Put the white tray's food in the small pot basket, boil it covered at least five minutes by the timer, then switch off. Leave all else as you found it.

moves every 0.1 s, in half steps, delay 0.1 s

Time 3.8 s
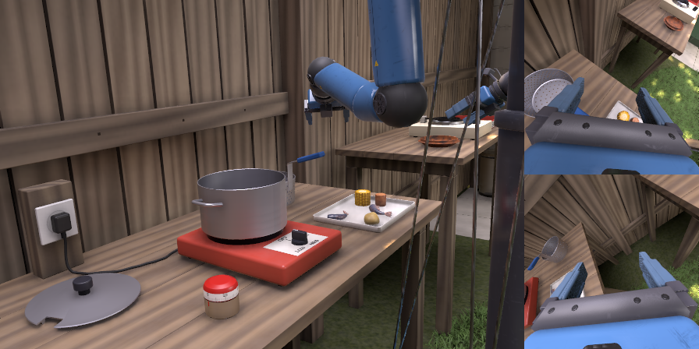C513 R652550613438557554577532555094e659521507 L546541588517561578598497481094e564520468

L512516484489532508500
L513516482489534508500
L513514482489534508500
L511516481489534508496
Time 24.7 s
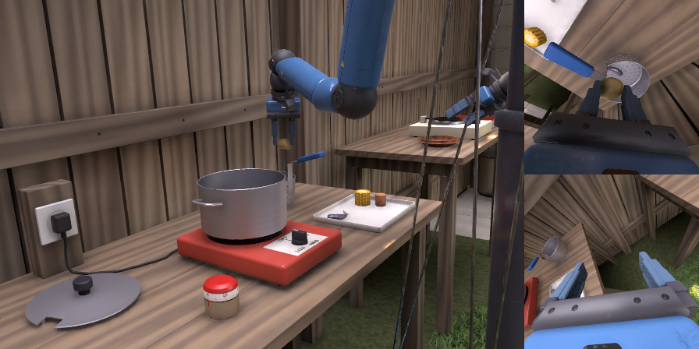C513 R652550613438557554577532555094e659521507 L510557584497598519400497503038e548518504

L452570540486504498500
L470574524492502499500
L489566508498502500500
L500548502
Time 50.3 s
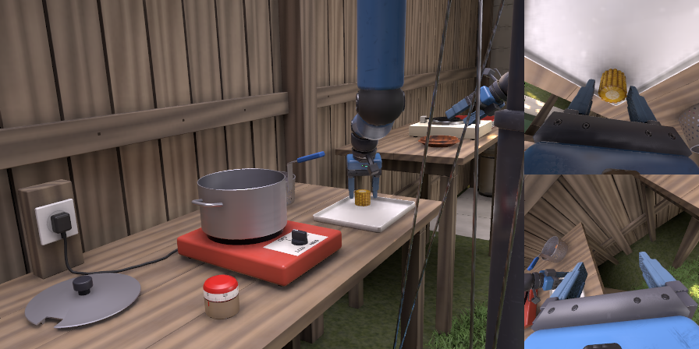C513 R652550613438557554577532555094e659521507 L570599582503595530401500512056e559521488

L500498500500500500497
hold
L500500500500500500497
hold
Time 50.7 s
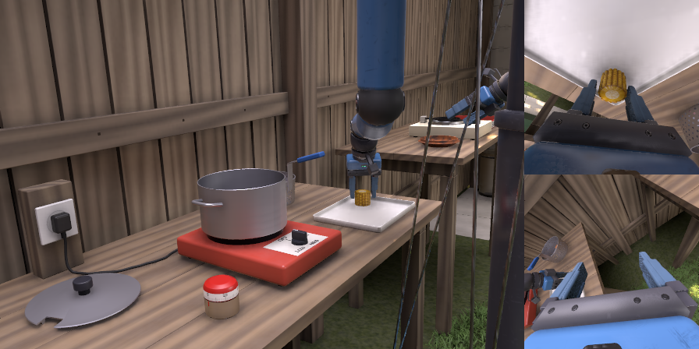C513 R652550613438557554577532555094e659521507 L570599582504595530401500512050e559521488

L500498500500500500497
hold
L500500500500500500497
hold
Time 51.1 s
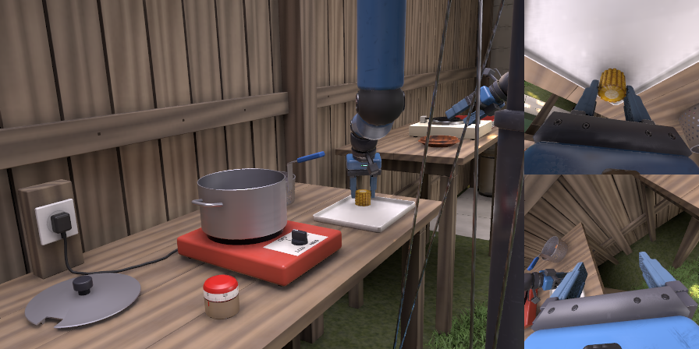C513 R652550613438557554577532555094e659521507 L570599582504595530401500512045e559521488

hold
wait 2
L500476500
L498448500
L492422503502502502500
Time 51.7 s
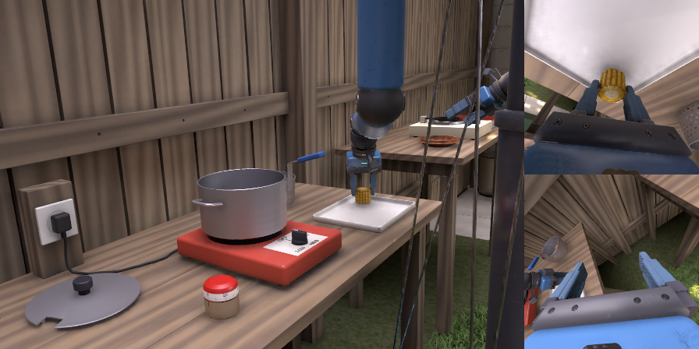C513 R652550613438557554577532555094e659521507 L570595582504595530401500512045e559522487

L479412507501504504500
L452422521503510508500
L426442536506514513500
L411464544506516513500
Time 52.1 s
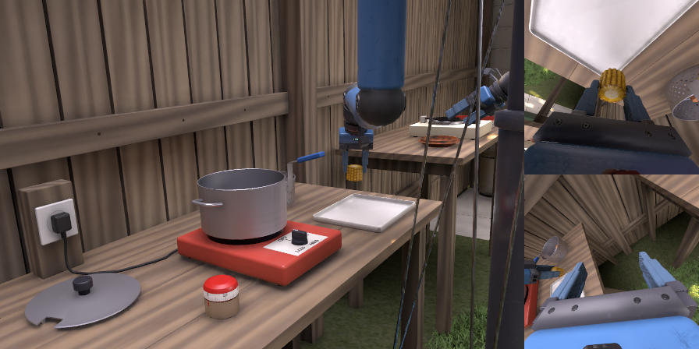C513 R652550613438557554577532555094e659521507 L562578585501595532402495517045e559522486

L405478545506518513500
L405484545505518511500
L405484543503520507500
L405484541500520502500
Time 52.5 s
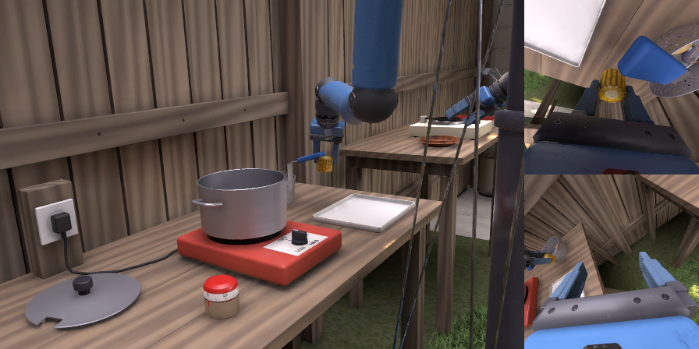C513 R652550613438557554577532555094e659521507 L539573596499593536406486532045e556520497

L408484539496520497500
L409486540493522493500
L411488540490524488500
L418496537490522488500
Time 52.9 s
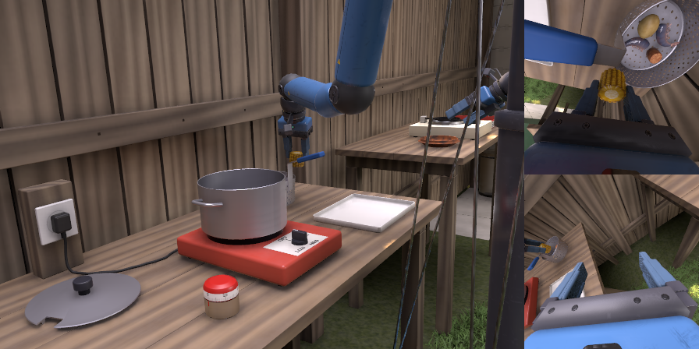C513 R652550613438557554577532555094e659521507 L521571604508595531412492546045e549517509

L429506530491518491500
L457522516495510493500
L485530504
L500522498
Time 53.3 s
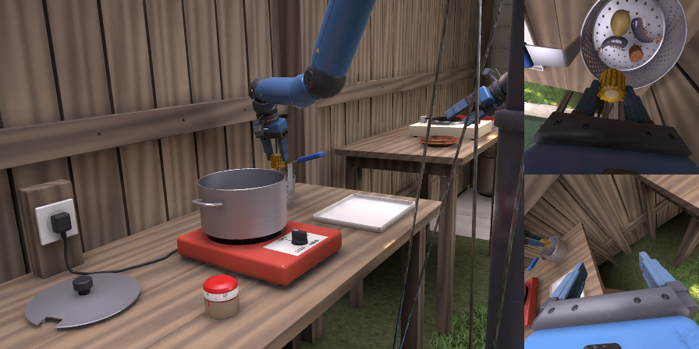C513 R651550613438557554577532555094e659521507 L508574609518595525417501556045e536509524

hold
L502500500500500502500
hold
L500500500
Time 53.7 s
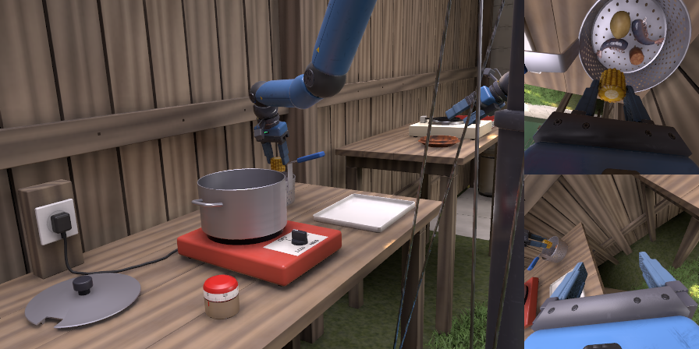C513 R652550613438557554577532555094e659521507 L509576609517595525417500556045e536508525

hold
hold
hold
hold
L500520498500502500500
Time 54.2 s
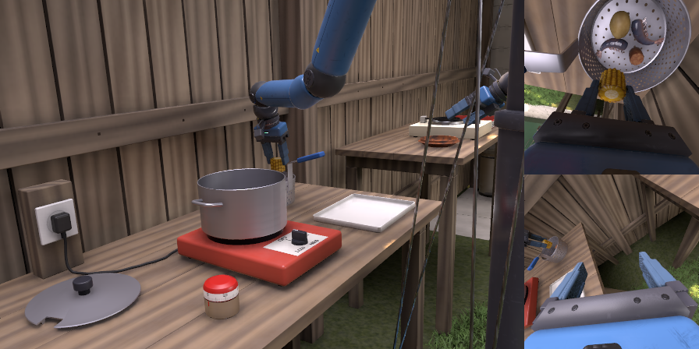C513 R652550613438557554577532555094e659521507 L509576609517595525417500556045e536508525

L501544496500506500500
L500554498
L500556500
L500558498
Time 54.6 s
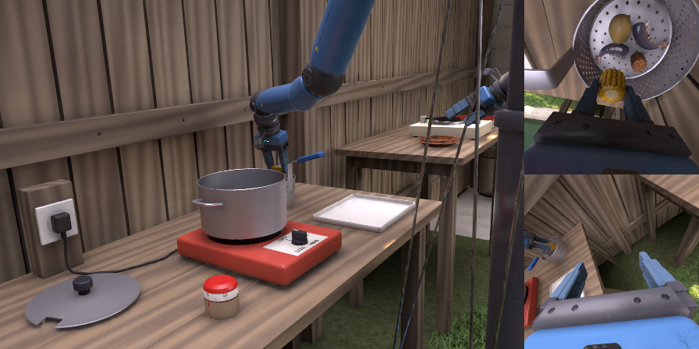C513 R652550613438557554577532555094e659521507 L509584609517595524419500558045e535507526

L500554498
L500546500
L500536500500502500510
L500520500
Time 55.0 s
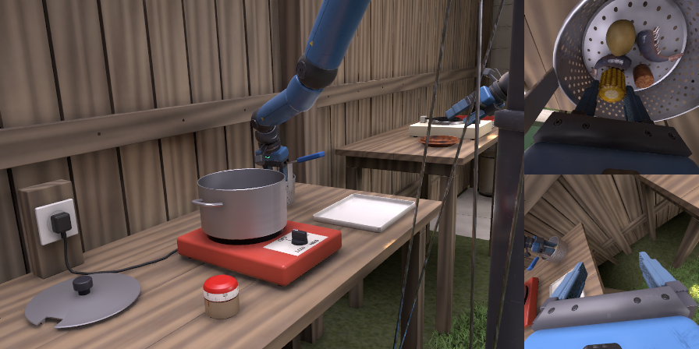C513 R652550613438557554577532555094e659521507 L509597608518595524419500558045e531501534

hold
hold
hold
hold
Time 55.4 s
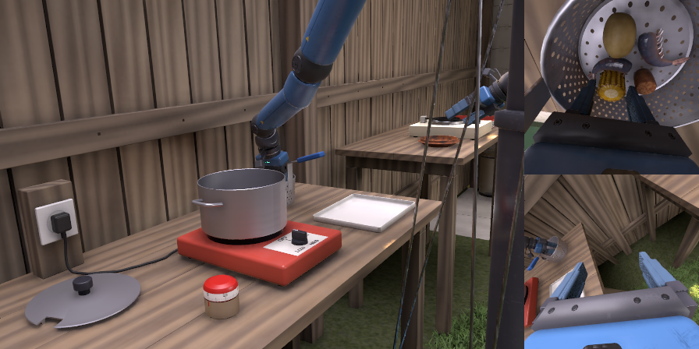C513 R652550613438557554577532555094e659521507 L509599609518595524419500559055e530500535

hold
hold
hold
hold
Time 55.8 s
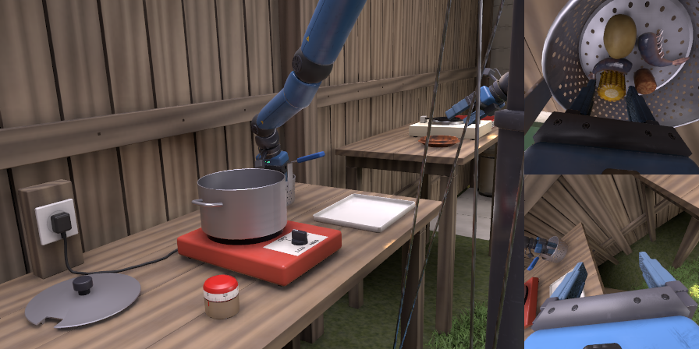C513 R652550613438557554577532555094e659521507 L509599609518595524419500559055e530500535

hold
hold
R500478500 L500480500
R500456500 L500460500
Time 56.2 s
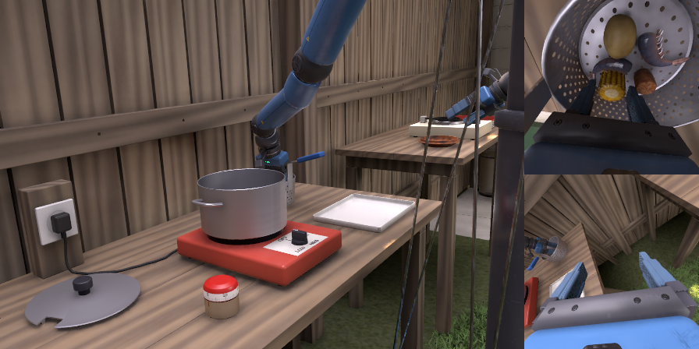C513 R652550613438557554577532555094e659521507 L509599609518595524419500559055e530500535

R500452498 L500442498
R500460498 L500428498
R500476500 L500428500
L502438500
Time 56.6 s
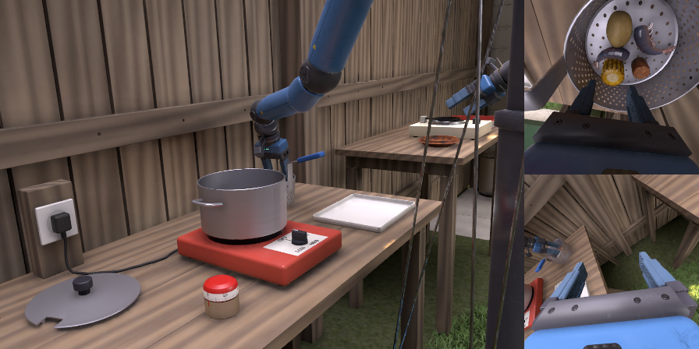C513 R652541613438557554577532555094e659521508 L509586608518595524419500559055e535506527

L502452500
L500466502
L500482500
hold
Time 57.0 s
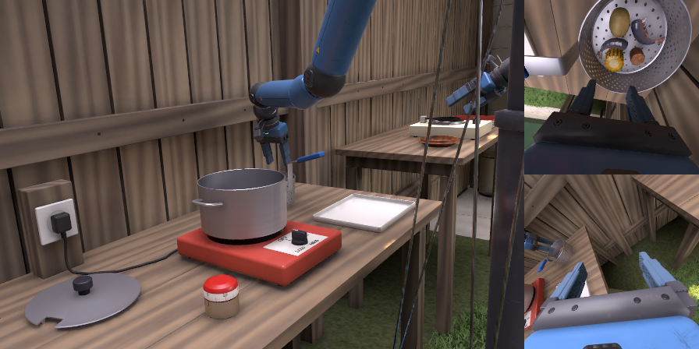C513 R652540613438557554577532555094e659521508 L509575609518595524419500559055e536508525

hold
hold
B500501503
B499506510
B497514522
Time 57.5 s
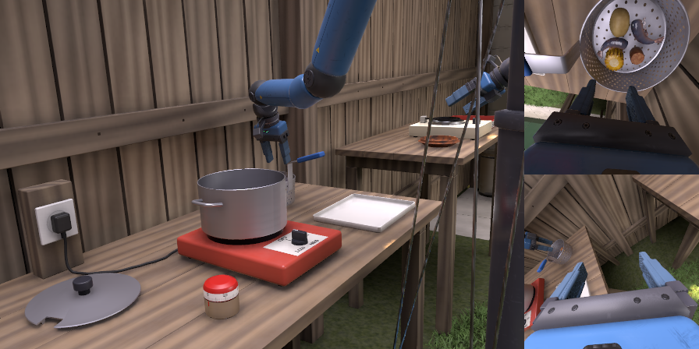C513 R651540613438557554577532555094e659521508 L508575608518595524419500558055e536508524

R496498497 B494521533
B492527544
B491533553
B490538561
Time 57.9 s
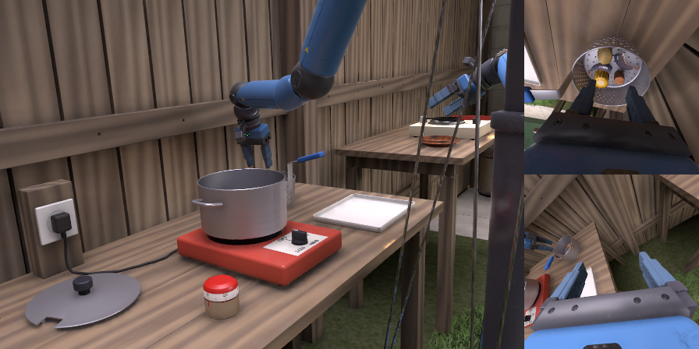C513 R632540612433557547571533562094e649521508 L490575593515596525414500550055e525508512

B488541567
B487543571
L500498498 B486545575
B486546577
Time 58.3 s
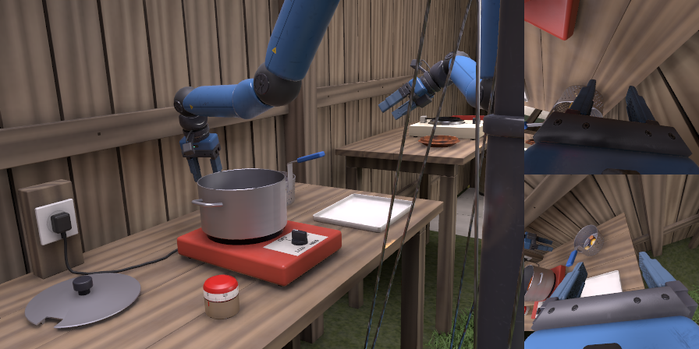C513 R589540601425557533557532575094e627521503 L454575554510595528405501532055e505508482

B486545576
B486544573
B487542570
B489539564
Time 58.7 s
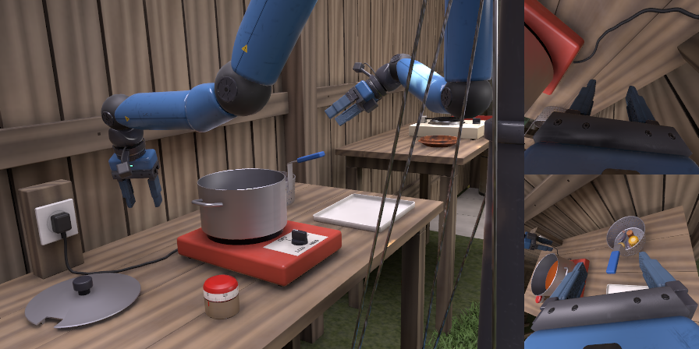C513 R544540578419557515538532587094e604521492 L423575501503595530400501509055e490508443

B490534557
B492529548
B494523539
B496517529
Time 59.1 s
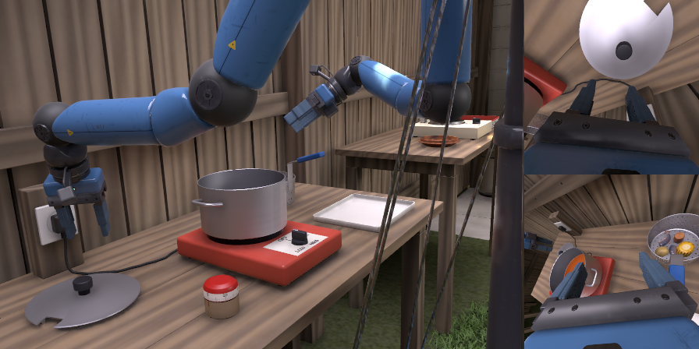C513 R514540554418557500522532592094e589521481 L409575457498595530400501491055e485508412

B498510517
B499504507
hold
hold
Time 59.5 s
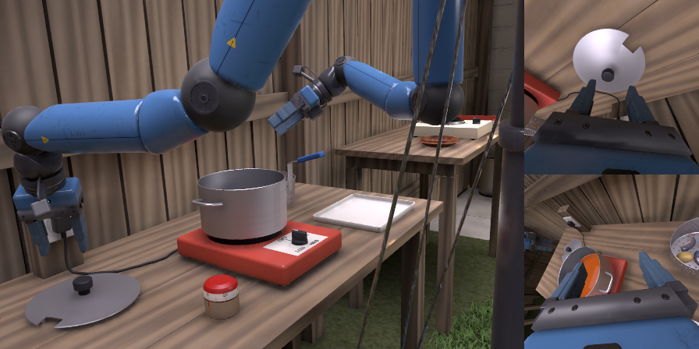C513 R505540545418557495517532593094e584521477 L406575442496595530401501485055e485508402

hold
hold
hold
R503504508499502492497 L500502500500492500500
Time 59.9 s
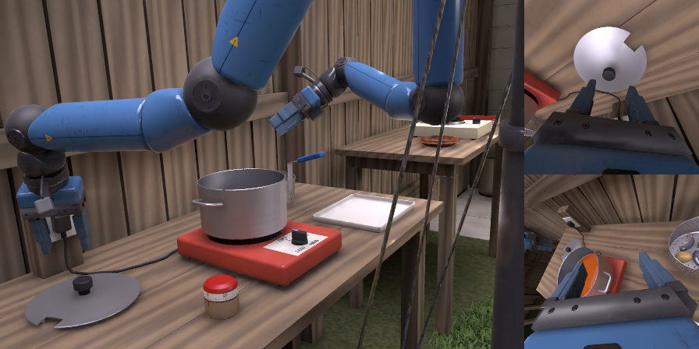C513 R506540546418557495517532593094e584521477 L407575443496595530401500485055e485508402

R507510525497504481492 L503504505500482500500
R509516538494506473500 L505508509500474502500
R510520546495506467488 L505508511502470502503
R511520548493506463500 L505508511502466500500
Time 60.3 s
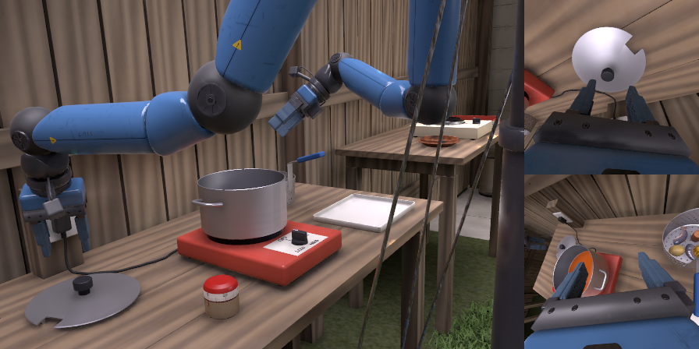C513 R506542550426567496523532592086e582522482 L407576443492595529404500473055e487510402

R512520546493506463495 L505510509502464500500
R512518544495508463500 L503510508502466502500
R512518544495508463495 L505510509500466502500
R514518546493506463500 L505510507500464500500
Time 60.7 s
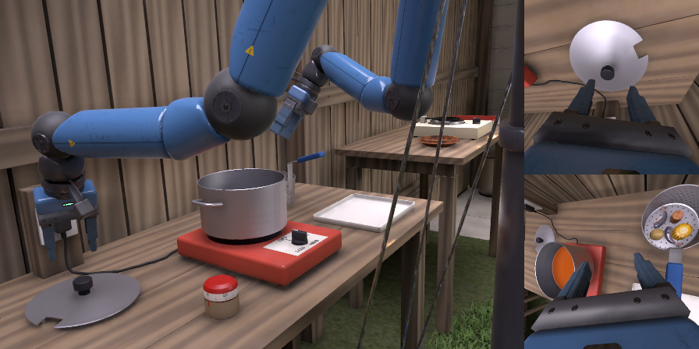C513 R509547561447584495536528589077e575520496 L408578446484595527414500449058e492512402

R514518546493506463495 L507510509502464500500
R514516546495508463500 L507510509502466502500
R514516544495508463495 L505510509502466502503
R514516544493506465500 L505510507500466500500
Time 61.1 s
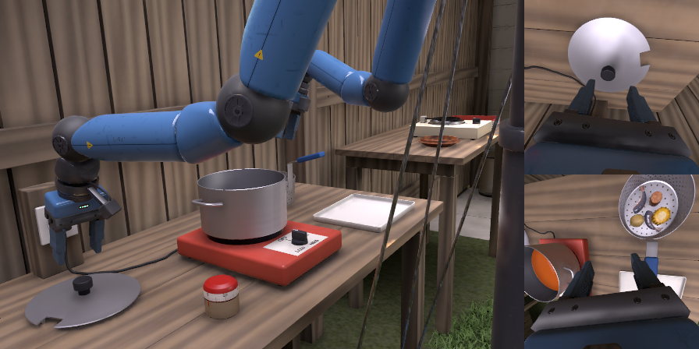C513 R512551571472596493548520585067e567516509 L409580447476595522431500428058e496514403

R514516544493506465495 L505510507500466500500
R516518545495508463500 L507510507502464502500
R514520544495508463496 L507510507502464502500
R514522540495506467500 L505508507502468500500
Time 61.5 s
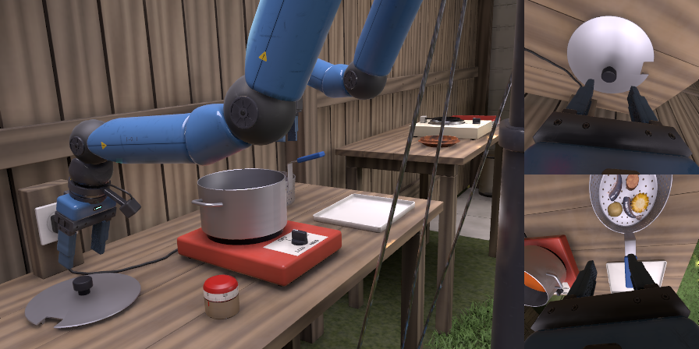C513 R515555581499599488557510582057e557509521 L410583449470594515453500412061e498514404

R515524535496504471500 L503506507500472500500
R514530518499504482500 L503504505500478502500
R510534501499502492500 L504504503500484502500
R507522497
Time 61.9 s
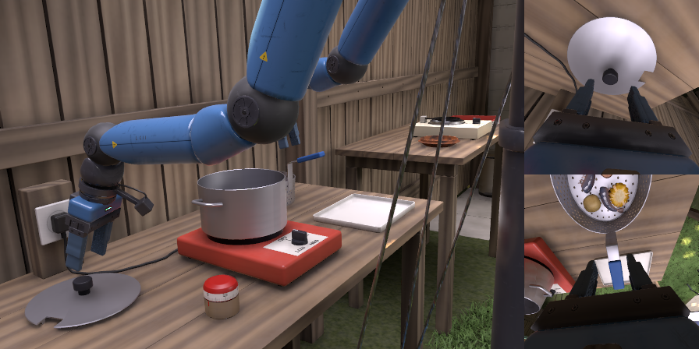C513 R518561588520597484561501579053e550501531 L411584451467594509473500404061e499514406

R502506498
hold
hold
hold
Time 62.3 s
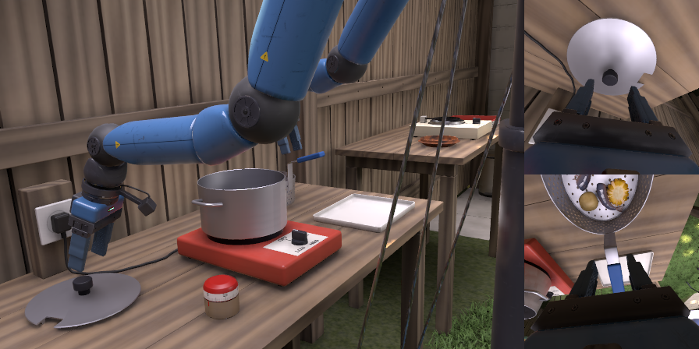C513 R519564588521597484561500579053e550501531 L412585451466594508476500403061e499514406

R505524497498500498500
R511548493497502493500
R516566490497502495500
R518574486498500498500
